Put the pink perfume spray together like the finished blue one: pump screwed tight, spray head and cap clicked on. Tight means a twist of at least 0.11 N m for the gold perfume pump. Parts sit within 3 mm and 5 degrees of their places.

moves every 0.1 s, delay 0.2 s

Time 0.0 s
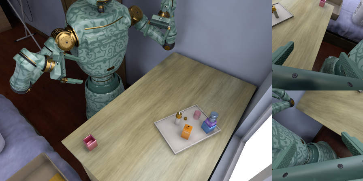C545 R436631414568559543522540411110e356653412 L527629483459562433414497550110e559665532

hold
B501498499
B504493496
B509487491
B513480486
B516474483
B519469480
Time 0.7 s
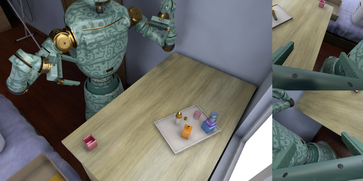C545 R433631410569559542520540411110e354653410 L525629477458562434415497552110e558665527

R499500500 L499499500 B522465477
B524462475
B525460473
B526459473
B525459473
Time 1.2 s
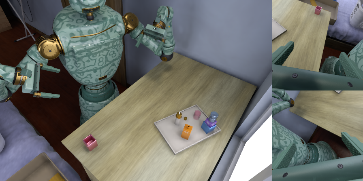C545 R416631390572559536513540409110e338653398 L513629449452562438419497559110e551665498

B524461474
B523464476
B520468479
B517472482
B514478486
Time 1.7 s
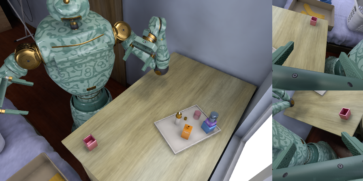C545 R394631369576559529504541409110e317653384 L497629418446562443425497566110e539665462

B510484490
B506491494
hold
hold
hold
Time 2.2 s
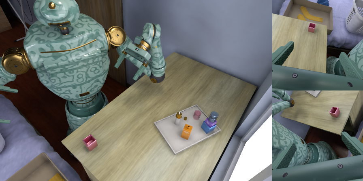C545 R384631360577558526500541409110e306653378 L489629405444562445428497569110e532665445

R499495501e492488505 L500496501e511490522
R499487501e485472511 L499488501500500499500e524471551
R499481503499500500500e484463512 L499481504e528453568
R499481502e487465511 L499481503e523446569
R500488499e491473507 L499487500e517449560
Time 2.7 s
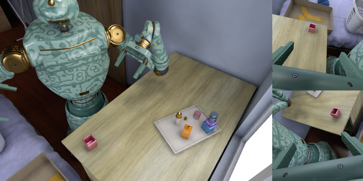C545 R384626361577559526500540408110e301643381 L489624406445563445428498569110e540653462

R501496497e494485504 L500495498500500502500e511461545
L501500499e505481523
Le501495507
R500499500500500500500 L500499500500500500500
hold
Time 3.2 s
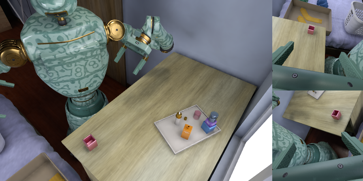C545 R384623360577558526500540408110e299635383 L489621406444562445428497569110e545637481

R500499501
L500500499
L502499496500501501500
L503498492501501502500
L505499488501502502500
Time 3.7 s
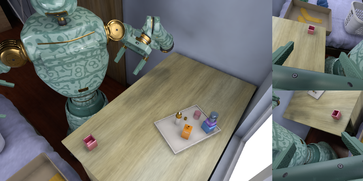C545 R384623360577559526500540409110e299635383 L489621405444562445428497570110e546637481

L507500484501502503500
L508500480502502504500e502496488
L510502477503502503500e503492486
L512505473504502502500e503491484
L514508470504501502500e503490482
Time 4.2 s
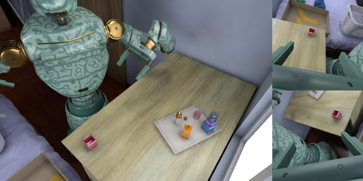C545 R384623360577559526500540408110e299635383 L493621397438561450431490572110e546636476

L516511468505500502500e503488482
L518514466505500501500e503486481
L521518466505499499500e502484481
L525521467506497497500e502482482
L530523469506496495500e501480483
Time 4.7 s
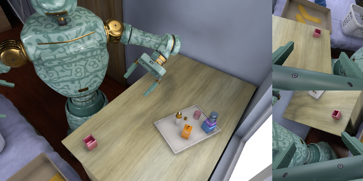C545 R384623360577559526500540408110e299635383 L501628380435563457434481572110e548630466

L535524472506496493500e501478485
L540524476506495492500e500478485
L545523480506493491500e500478488
L548520486505493489500e500476491
L551516491504493489500e499477493
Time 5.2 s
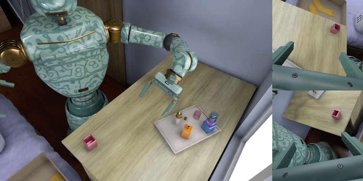C545 R384623360577559526500540408110e299635383 L519641364445574461427480565110e548619456

L552511496504492489500e499478494
L551508500504492488500e499480495
L548504503503493489500e499484497
L543500505502494490500e499484498
L536498506502494492500e498486500
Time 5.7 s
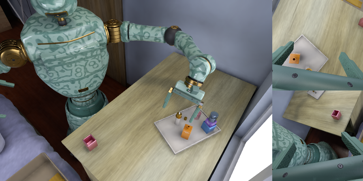C545 R384623360577559526500540409110e299635383 L547648361467586462416491554110e548608452

L527498506502495494500e499491499
L519498504501497495500e499493500
L510499503
L503498501
hold
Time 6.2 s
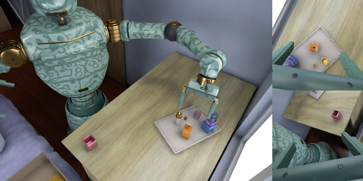C545 R384623360577558526500540409110e299635383 L562648364480590462411500547110e547601452

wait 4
L499499500
hold
hold
L499509501500500500460
L500520501500500500460
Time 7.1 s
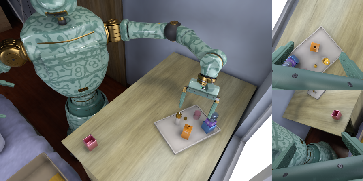C545 R384623360577558526500540409110e299635383 L562648364480591462411500546110e547601452

L500530500500500500460
L500534500500500500488
L499529501
L500520501
L500510501
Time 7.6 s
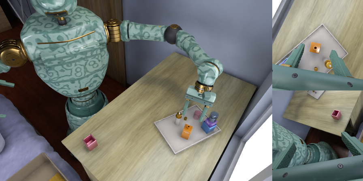C545 R384623360577559526500540409110e299635383 L562661364480591463411500546062e548608452

L500502500
hold
hold
L500508500
L500517500500501500500
L500523499
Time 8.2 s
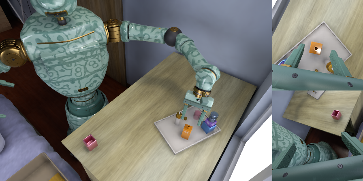C545 R384623360577559526500540408110e299635383 L562665364480591463411500546062e548609452

L499523497500501500500
L498521497
L499518498
L499513499
L499507499
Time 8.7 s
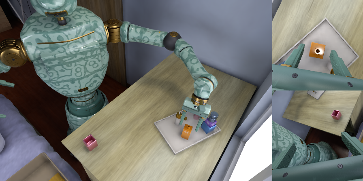C545 R384623360577559526500540409110e299635383 L562676363480591463412500548062e547614449

L499503500
hold
hold
L501499501500500500460
L500499501500500500460
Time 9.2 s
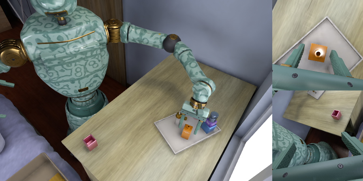C545 R384623360577559526500540408110e299635383 L562680362480591463412500548062e546616448

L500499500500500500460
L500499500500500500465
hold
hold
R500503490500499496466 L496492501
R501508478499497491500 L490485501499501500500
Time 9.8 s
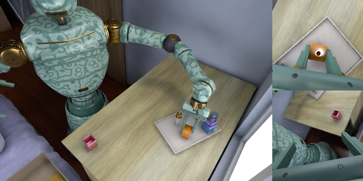C545 R384623360577559526500540409110e299635383 L562680362480591463412500548035e546616448

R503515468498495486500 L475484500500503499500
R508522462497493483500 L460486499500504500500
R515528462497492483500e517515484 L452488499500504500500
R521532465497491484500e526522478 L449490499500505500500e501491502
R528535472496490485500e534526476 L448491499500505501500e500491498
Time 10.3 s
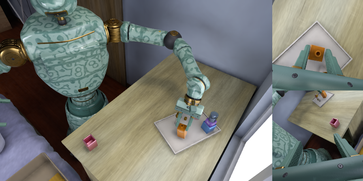C545 R386629348584544531515537408076e301638381 L552674362479591464414501550037e548613452

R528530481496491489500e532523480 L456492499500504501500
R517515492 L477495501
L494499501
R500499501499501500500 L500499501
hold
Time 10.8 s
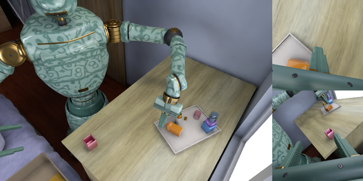C545 R398643334586526543536527411076e315649371 L529670361477591465417501556000e548609452

L500500500500500500540
L500499502502503499540
L500498504504509496540
L502497506506517492513
L504498509509523489500
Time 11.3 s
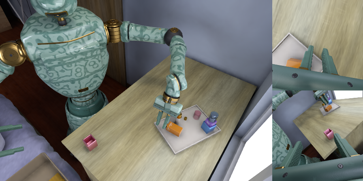C545 R398643335587527542536526410076e315649371 L529670362476592468419500559046e547608450

L505501512509527485500
L507503513507530481500
L508504513505532480500
L508505512505532480500
L508505511504532479500
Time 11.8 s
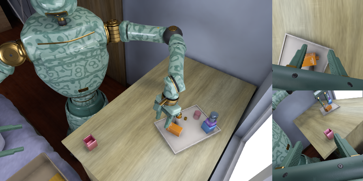C545 R398643335587527542536526410076e315649371 L531670366489599487451506587050e545603445

L508504510504532479500
L508505510504531480500
L508508510502531480500
L508510510499530481500
L507511510497527483500
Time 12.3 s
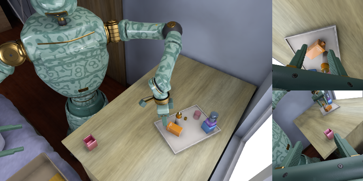C545 R398643335587527542536526410076e315649371 L536673372522597491513506599050e543597443

L504510508496522487500
L503508505497515492500
L501504503498508496500
L500502502
hold
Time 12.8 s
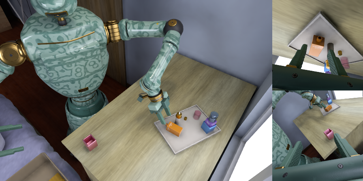C545 R398643335587527542536526410076e315649371 L539679376540587473556500583050e546597449

hold
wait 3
L501500501
hold
hold
L501500500
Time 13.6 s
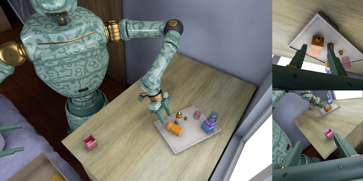C545 R398643335587527542536526410076e315649371 L539680377541587471558500581050e546598450

L502506498500501500500
L504513496
L506516494500501500500e499506493
L507516494e498506492
L506514495
L505512497
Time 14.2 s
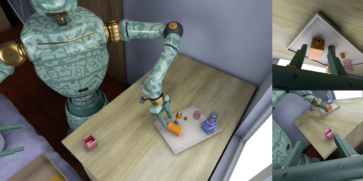C545 R398643335587527542536526410076e315649371 L541684375540587471559500581050e546600448

L505509497
L504507498
hold
hold
hold
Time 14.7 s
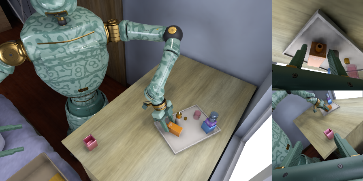C545 R398643335587527542536526410076e315649372 L544691373540587471559500581050e545603445

L500500500500501500460
L500500500500501500460
L500499501500500500460
hold
hold
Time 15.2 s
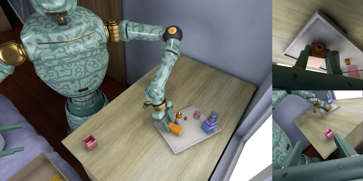C545 R398643335587527542536526410076e315649372 L544691373540587471560500580036e545604446

hold
R506507497499498498500 L497490500
R514516494497495496500 L492481499500499501500
R525524492495493494500 L483477497503494506500
R533529493494491493500 L474477497506488511500
R540531497494489492500 L467477496507485514500
